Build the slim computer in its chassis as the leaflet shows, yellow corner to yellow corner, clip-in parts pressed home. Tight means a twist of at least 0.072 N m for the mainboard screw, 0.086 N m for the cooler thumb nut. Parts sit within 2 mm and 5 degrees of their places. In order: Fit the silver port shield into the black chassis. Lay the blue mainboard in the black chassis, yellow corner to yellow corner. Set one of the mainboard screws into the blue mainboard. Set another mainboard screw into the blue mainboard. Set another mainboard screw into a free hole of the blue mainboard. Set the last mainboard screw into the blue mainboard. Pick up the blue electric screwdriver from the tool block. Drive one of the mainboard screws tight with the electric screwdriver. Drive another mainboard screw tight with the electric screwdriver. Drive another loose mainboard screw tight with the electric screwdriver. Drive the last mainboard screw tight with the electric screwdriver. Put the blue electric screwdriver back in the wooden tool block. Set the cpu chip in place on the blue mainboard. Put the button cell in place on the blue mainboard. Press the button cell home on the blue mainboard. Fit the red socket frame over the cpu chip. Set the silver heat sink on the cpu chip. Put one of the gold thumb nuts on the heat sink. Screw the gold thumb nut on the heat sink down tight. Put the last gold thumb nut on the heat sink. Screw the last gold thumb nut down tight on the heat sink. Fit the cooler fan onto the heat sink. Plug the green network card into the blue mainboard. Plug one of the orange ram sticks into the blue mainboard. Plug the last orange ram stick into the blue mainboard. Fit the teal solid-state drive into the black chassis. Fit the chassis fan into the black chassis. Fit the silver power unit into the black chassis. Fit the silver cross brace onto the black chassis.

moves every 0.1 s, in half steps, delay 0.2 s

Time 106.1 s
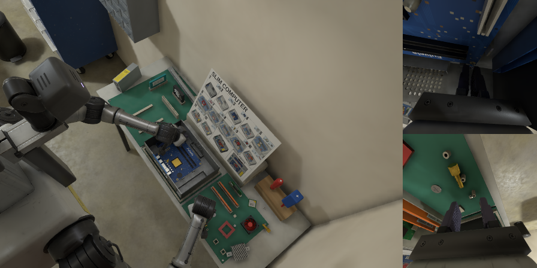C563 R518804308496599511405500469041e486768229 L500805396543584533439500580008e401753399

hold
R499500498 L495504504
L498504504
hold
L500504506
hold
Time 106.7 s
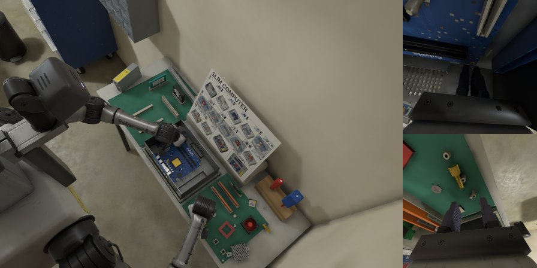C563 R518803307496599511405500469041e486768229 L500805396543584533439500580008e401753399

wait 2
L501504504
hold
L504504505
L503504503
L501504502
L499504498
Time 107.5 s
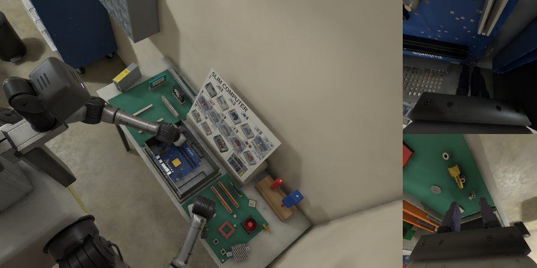C563 R518804308496599511405500469041e486768229 L500805396543584533439500580008e402753399

hold
hold
L499502498
hold
hold
hold
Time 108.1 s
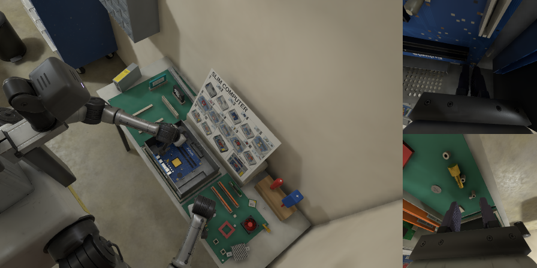C563 R518804308496599511405500469041e486768229 L500806396543584533439500579008e402753399

hold
L498502501
hold
L498502501
L498502501
hold
hold
L500500500500500500504
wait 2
L498498501
L498498501
hold
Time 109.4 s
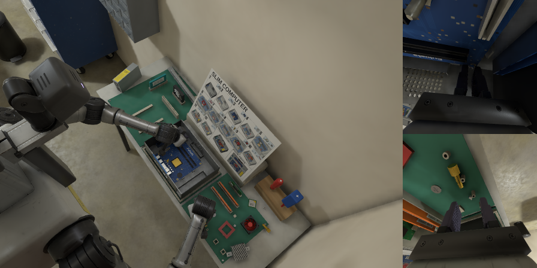C563 R518804308496599511405500469041e486768229 L500806396543584533439500579012e402754399

L500500503
hold
hold
hold
hold
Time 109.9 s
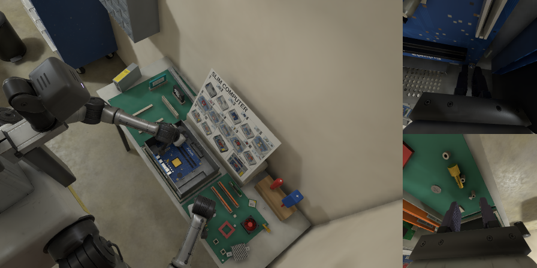C563 R518804308496599511405500469041e486768229 L500806397543584533439500580012e401753399

hold
hold
L498500501
hold
L497500503
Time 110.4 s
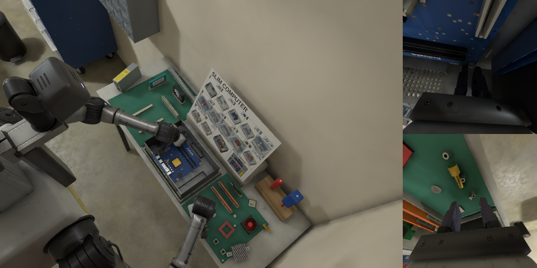C563 R518804308496599511405500469041e486768229 L500806397543584533439500580012e401753399

hold
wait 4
R500500500500500500492
hold
hold
hold
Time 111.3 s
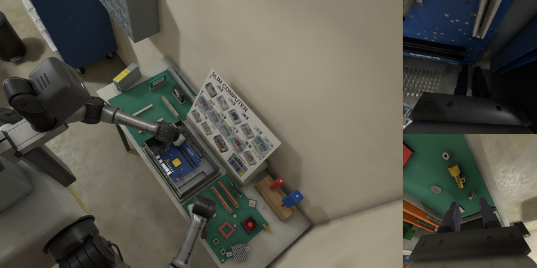C563 R518804308496599511405500469041e486768229 L500806397543584533439500580012e401753399

R500500500500500500492
hold
R500500500500500500492
hold
R500500500500500500495
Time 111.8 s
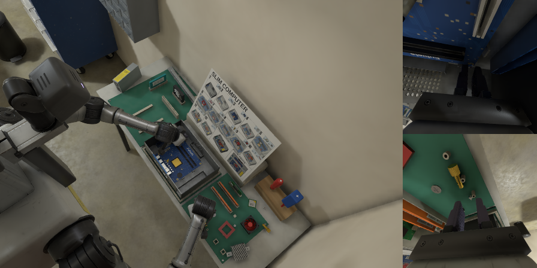C563 R518804308496599511405500469022e486768229 L500806397543584533439500580012e401753399

hold
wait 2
R497506508 L500496500
R493518519 L502490499
R491526523 L502480499
R493528517502500499500 L502470499
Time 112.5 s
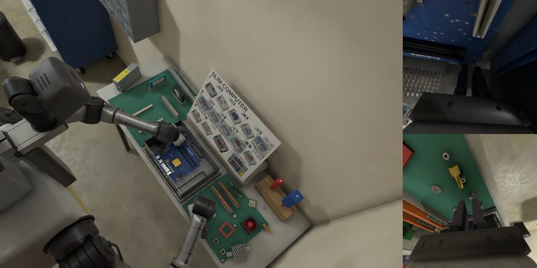C563 R518804308496599511405500469013e486768229 L500806397543584533439500579012e401753399

R495526507 L502472499e501488513
R498522501 L500486500
R500516500
R500512500
hold
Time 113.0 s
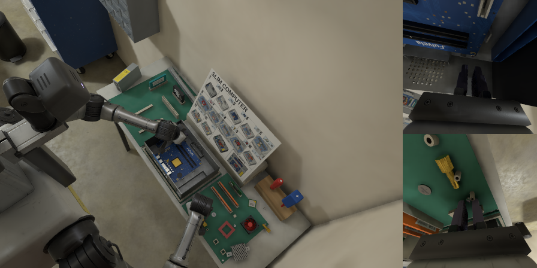C563 R517810311496599512405500469013e485770232 L500800397543584533439500580012e401752401

R500502500
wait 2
R500502500500500500497
R500502500500500500497
R500502500500500500497
R500502500500500500497
hold
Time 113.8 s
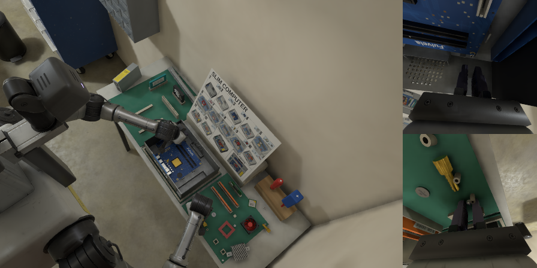C563 R517812311497599512405500469011e484770232 L500800397543584533439500580012e401751401

R500502500500500500497
hold
hold
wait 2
R504480502500502500500
R515462505497504500500
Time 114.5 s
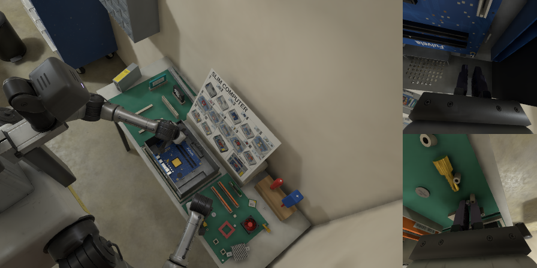C563 R517812311496599511405500470008e484770232 L500800397543584533439500580012e401751401

R550470520490514498500
R580496534485522498500
R580510537485522498500
R560512527489516496500
R535518512493510498500
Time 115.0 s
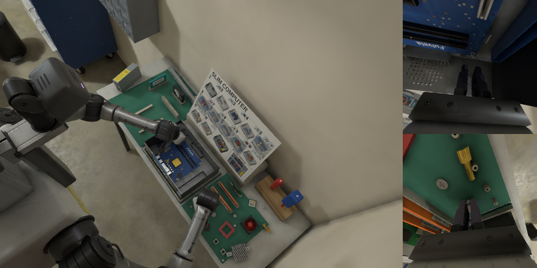C563 R526807315498600506402499479008e490768240 L500800397543584533439500580012e401752401

R513522502
R501518502
R498512501
hold
hold
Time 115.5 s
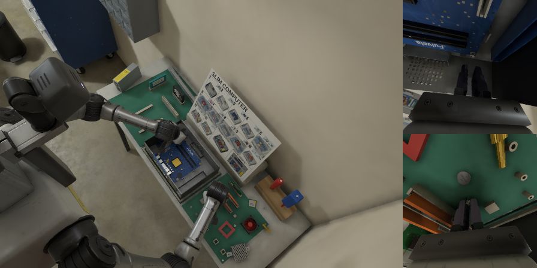C563 R535811319499600500401499487008e494767248 L500800397543584533439500580012e401751401

R500500500500500500508
hold
hold
hold
hold
hold
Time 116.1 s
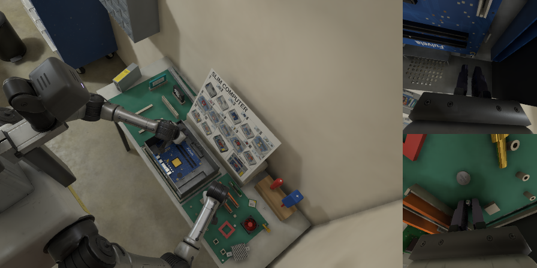C563 R534812319499600500401499486016e494767248 L500800397543584533439500580012e401751401

R500498500
R500482500
R500466500500500500497
R500458503
R500464506e502498506
R500478506
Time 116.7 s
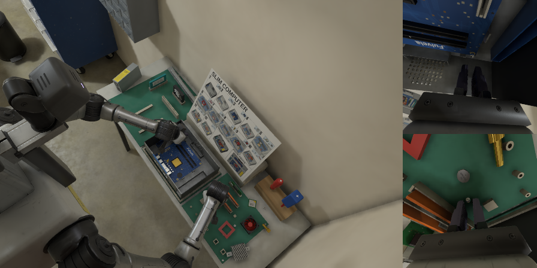C563 R534809319499600500401499486016e494767248 L500800397543584533439500580012e401751401

hold
hold
hold
hold
hold
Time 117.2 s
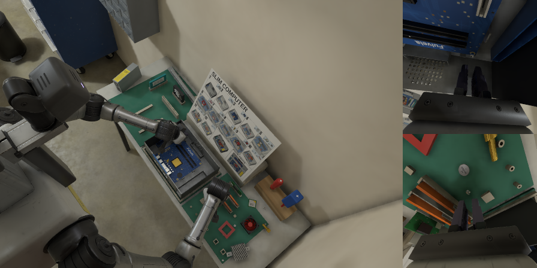C563 R534804320499600500401499486013e495767249 L500800397543584533439500579012e401751401

hold
R500514506502502499500
R499530511
R499534511500502500500
R500528506
R501522502
R500518500
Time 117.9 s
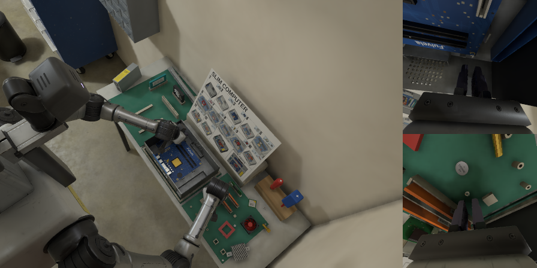C563 R534809321500600500401500488013e494767250 L500800397543584533439500580012e401751401

R500512500
R500508500
hold
R500504500
hold
hold
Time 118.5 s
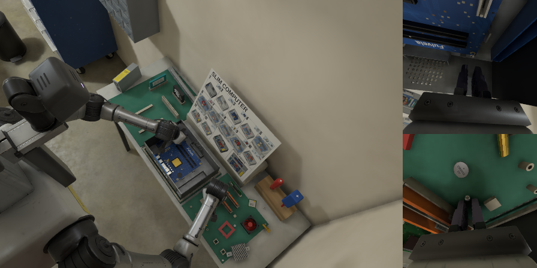C563 R534812322500600500401500488013e493768251 L500800397543584533439500580012e401751401

R500504500500502500495
hold
R500504500500500500500
R500504500500500500497
hold
R499504498500500500497
hold
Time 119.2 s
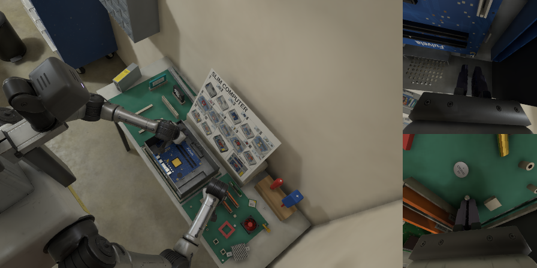C563 R534812322500600500401500488003e493768251 L500800397543584533439500580012e401751401

hold
hold
hold
R500480500500502500500 L500474497498512501505
R499458498501508502500 L502444496497526503500
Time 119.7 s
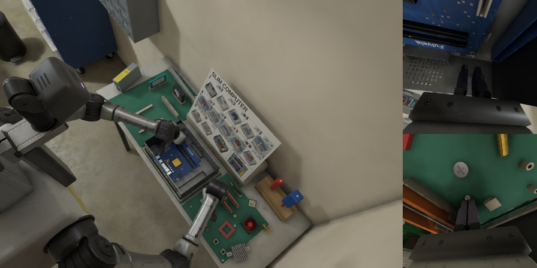C563 R534812322500600500401500488001e493768251 L500800397543584533439500580012e401751401

R496448501510528505500 L503414497495540504500
R490456501515550511500 L505400490495550504500
R485466498516564515500 L508398464496562501500e499440548
R485472498516568518500 L511412437496568495500e509448535
R486476496516570521500 L519442409498566491500
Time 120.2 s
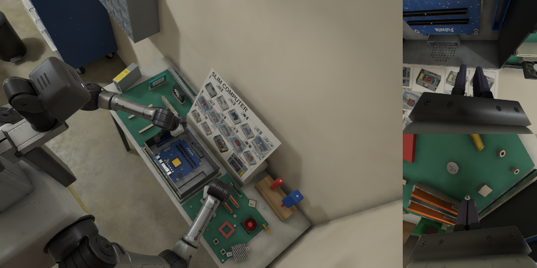C563 R533803322497600506400497508001e492769250 L500784395548586519462501593017e399744409

R486476496515570524500 L523472390498562489500
R486476496512570526500 L527490379498556486500
R486476496512568529500e470514508 L525494380501554483500
R486476499510566533500e488504486 L525498380501552480500
R488474495509566535500e501498470 L525498380502548477500
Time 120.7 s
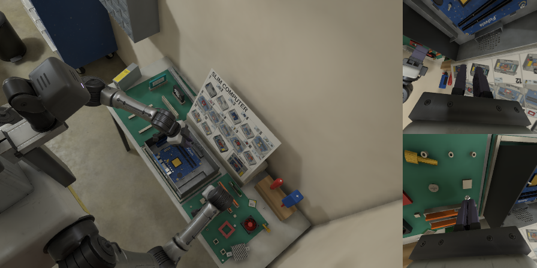C563 R529797321487596525427474563001e480775253 L505771372557581487518503598017e405737411

R488474495506566537500e505496466 L525498380502546475500
R485474498506564540500e505496464 L524498381502546472500
R485474498506562543500e508494461 L524496384502546469500
R486474496504560544500e504494462 L522496388504542468500
R486474496504558547500e493500480 L519496409502532472500
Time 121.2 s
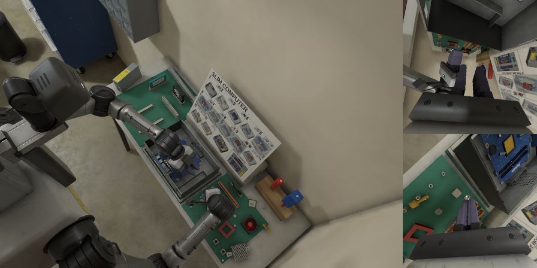C563 R525789320477587544492453588001e479775247 L513770337561568460562491578017e415740402

R485474498501556550500e487502485 L513498436501522480500
R485474498501554552500e482508497 L505500469501512489500
R487474498499552551500e482508497
R489478499498542544500e488504489
R492484497499528533500e494500490
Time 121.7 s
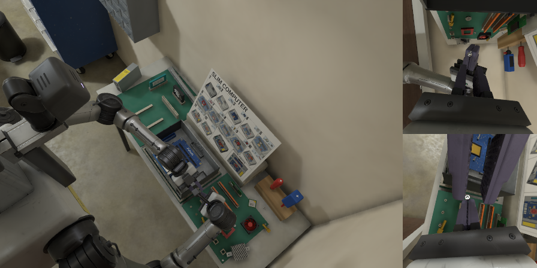C563 R522783319469575558550460577001e478775242 L516769320563557447574476563017e422742394

R497492497500516518500
hold
hold
hold
hold
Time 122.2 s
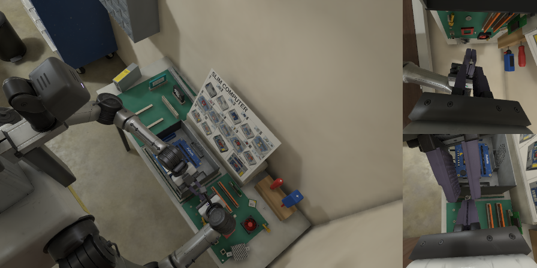C563 R520779319466567566574476562001e475775240 L516769320563557447574476563017e422742394

hold
hold
L506502492
L512506487
L511510488
L506510495
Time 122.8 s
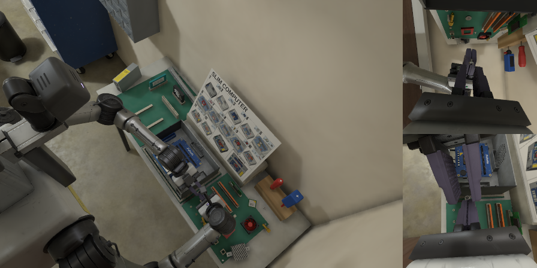C563 R520779319466567566574476563001e475775240 L517769320563557447574476563017e423742394

L503506500
L503502500
hold
hold
L500500500500500500495
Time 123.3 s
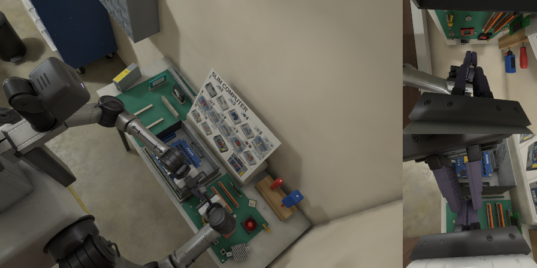C563 R520779319466567566574476563001e475775240 L518771318563557447574476563017e424742392

hold
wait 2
L499500498500500500496
hold
L500500500500500500497
hold
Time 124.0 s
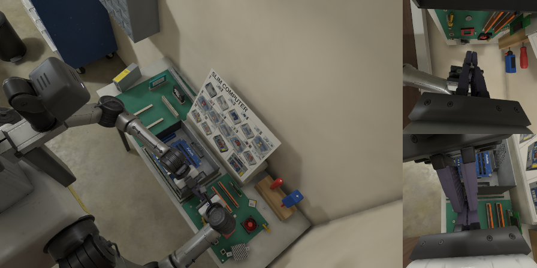C563 R520779319466567566574476563001e475775241 L518771318563557447574476563009e424742391

hold
hold
R500500500500500500513
hold
hold
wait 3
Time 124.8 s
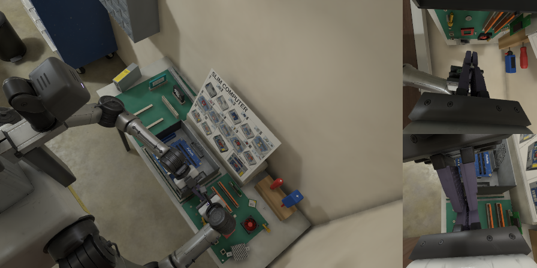C563 R520779319466567566574476563007e475775241 L518771318563557447574476563008e424742391

R509506492498500501500 L491492505501502502500
R524516479496502501500 L479476516504504502500
R542526469485512505500 L462474536517516504500
R554532464467528510500 L445488559532534509500
R561534463452542515500 L434500576543550513500
